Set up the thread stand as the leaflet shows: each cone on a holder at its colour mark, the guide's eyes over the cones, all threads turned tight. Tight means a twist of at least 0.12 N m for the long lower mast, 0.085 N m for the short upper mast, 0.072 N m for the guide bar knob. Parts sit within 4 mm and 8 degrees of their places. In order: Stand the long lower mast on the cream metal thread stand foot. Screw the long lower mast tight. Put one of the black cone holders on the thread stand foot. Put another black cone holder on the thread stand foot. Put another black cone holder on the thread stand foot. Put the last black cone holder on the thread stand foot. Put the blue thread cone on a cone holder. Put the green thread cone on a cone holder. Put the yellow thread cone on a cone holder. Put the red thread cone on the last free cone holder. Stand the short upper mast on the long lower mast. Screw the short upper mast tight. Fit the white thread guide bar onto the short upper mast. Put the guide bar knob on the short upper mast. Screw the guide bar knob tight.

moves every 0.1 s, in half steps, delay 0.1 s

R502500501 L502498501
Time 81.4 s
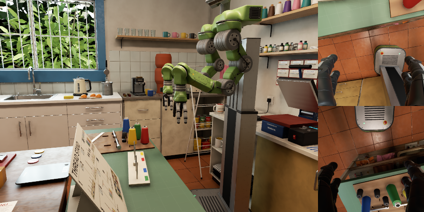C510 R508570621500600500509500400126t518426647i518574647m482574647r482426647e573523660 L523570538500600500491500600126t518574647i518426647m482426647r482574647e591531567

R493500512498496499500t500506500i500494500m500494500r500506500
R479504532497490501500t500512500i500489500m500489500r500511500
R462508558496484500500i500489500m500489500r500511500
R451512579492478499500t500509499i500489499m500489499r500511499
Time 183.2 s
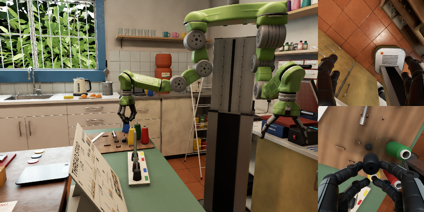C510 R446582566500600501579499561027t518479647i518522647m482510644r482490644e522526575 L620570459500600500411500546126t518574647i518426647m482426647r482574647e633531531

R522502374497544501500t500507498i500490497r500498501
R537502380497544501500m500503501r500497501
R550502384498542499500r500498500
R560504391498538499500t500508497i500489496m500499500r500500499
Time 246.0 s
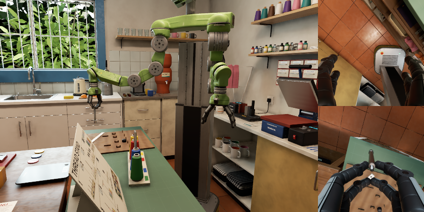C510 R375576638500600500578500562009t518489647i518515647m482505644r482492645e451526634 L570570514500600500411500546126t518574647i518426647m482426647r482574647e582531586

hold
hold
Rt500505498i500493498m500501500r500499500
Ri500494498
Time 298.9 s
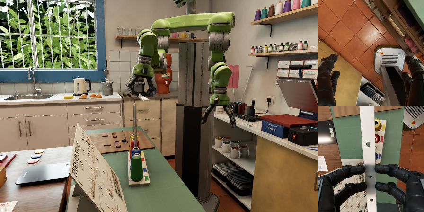C510 R473535493486599496595515527015t518484630i518514630m482515630r482484630e489493570 L570570514500600500411500546126t518574647i518426647m482426647r482574647e582531587

hold
hold
R497498505
R497498505
hold
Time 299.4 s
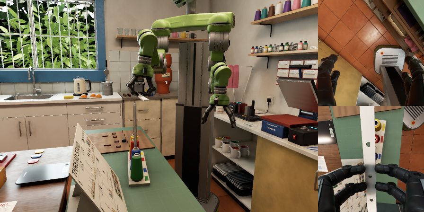C510 R473535493486599496595515527015t518484630i518514630m482515630r482484630e489493570 L570570514500600500411500546126t518574647i518426647m482426647r482574647e582531587

hold
R486506502
R474514498
R474520498502500501500
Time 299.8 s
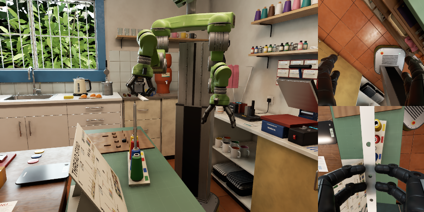C510 R472536493486599496595515527015t518484630i518514630m482515630r482484630e488493570 L570570514500600500411500546126t518574647i518426647m482426647r482574647e582531587

R482522500
R490514502
hold
hold
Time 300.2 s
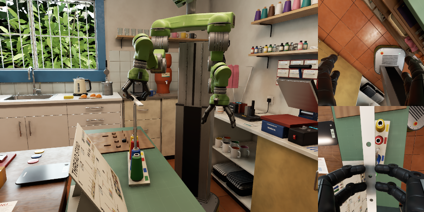C510 R468540492485599497595515527015t518484630i518514630m482515630r482484630e487495569 L570570514500600500411500546126t518574647i518426647m482426647r482574647e582531587

hold
R501502503
R501506503
R501508503
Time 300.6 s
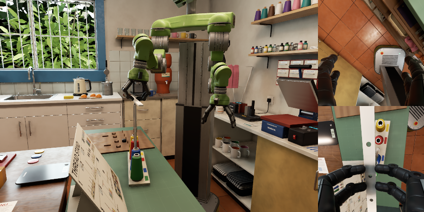C510 R468540492485599497595515527015t518484630i518514630m482515630r482484630e487495569 L570570514500600500411500546126t518574647i518426647m482426647r482574647e582531587

R500506504
R500504504
hold
hold
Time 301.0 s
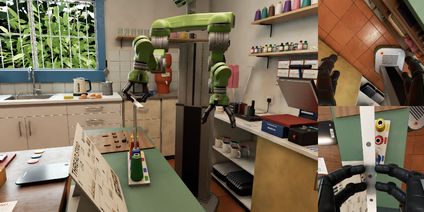C510 R468542492485599497595515527015t518484630i518514630m482515630r482484630e487496569 L570570514500600500411500546126t518574647i518426647m482426647r482574647e582531587

hold
R499508502
R499518502
R501516503
R500506504
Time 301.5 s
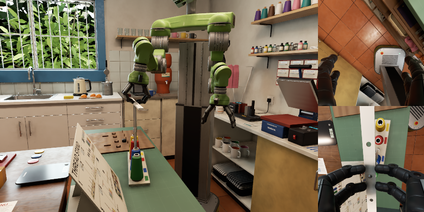C510 R468544492485599497595515527015t518484630i518514630m482515630r482484630e487497569 L570570514500600500411500546126t518574647i518426647m482426647r482574647e582531587

hold
hold
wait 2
Rt500501500i500497499m500497499r500505498
Rt500500501i500499500m500499500r500501500
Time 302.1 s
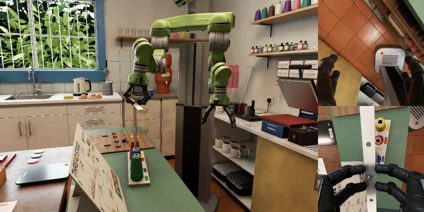C510 R468545492485599497595515527015t518484630i518514630m482515630r482484630e487498570 L570570514500600500411500546126t518574647i518426647m482426647r482574647e582531587

Rt500499500i500501500m500501500r500499500
Rt500498500i500502500m500502500r500498500
Rt500497500i500503500m500503500r500497500
Rt500497500i500504500m500504500r500496500
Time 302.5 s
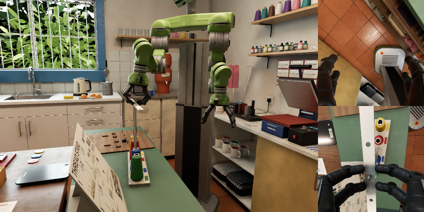C510 R468545492485599497595515527017t518482630i518515630m482516630r482483630e487498570 L570570514500600500411500546126t518574647i518426647m482426647r482574647e582531587

Rt500492500i500510500m500509500r500492500
hold
Rt500495500
hold
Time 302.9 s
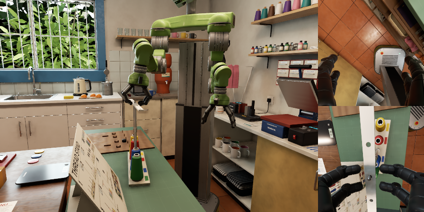C510 R468545492485599497595515527033t518475630i518524630m482524630r482476630e487498570 L570570514500600500411500546126t518574647i518426647m482426647r482574647e582531587

hold
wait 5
R499488502
R499466502e501476498
R501448503e499464497
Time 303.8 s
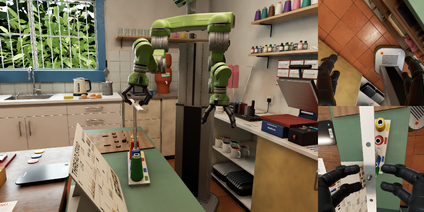C510 R468544492485599497595515527036t518474630i518526630m482525630r482474630e487498570 L570570514500600500411500546126t518574647i518426647m482426647r482574647e582531587

R500440504e500460496
R500450504
hold
R499494502500500500500
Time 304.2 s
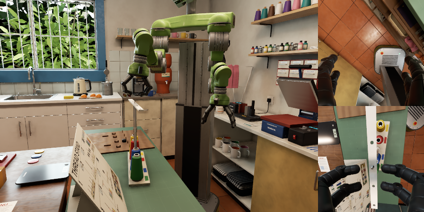C510 R468533492485599496595515527036t518474630i518526630m482525630r482474630e487490569 L570570514500600500411500546126t518574647i518426647m482426647r482574647e582531587

R499498502
hold
Rt500498503i500502503m500503503r500498503
Rt500489511i500512511m500513511r500488511
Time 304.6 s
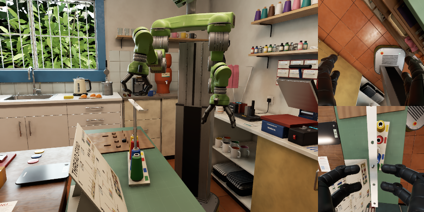C510 R468533492485599496595515527036t518474630i518526630m482525630r482474630e487490569 L570570514500600500411500546126t518574647i518426647m482426647r482574647e582531587

Rt500472517i500530517m500530517r500470517
Rt500464514i500537514m500537514r500463514
Rt500468506i500532506m500532506r500468506
Rt500478500i500522500m500522500r500478500
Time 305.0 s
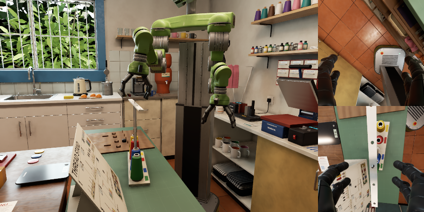C510 R468533492485599496595515527100t518442648i518558648m482558647r482442648e487490569 L570570514500600500411500546126t518574647i518426647m482426647r482574647e582531587

hold
Rt500494499
hold
R504488509t500508500i500494500m500493500r500506500
